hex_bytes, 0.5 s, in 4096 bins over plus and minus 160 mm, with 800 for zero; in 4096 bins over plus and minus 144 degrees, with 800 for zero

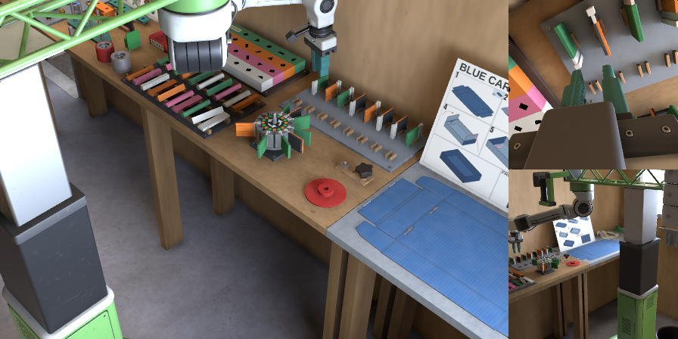R 182 1058 1668, 6 100 3, 49 0 -87, 24. Base. Camera 1161, -1 65 76, 100 1 0

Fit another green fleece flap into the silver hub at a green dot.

97B67D98980980B764BED800800800
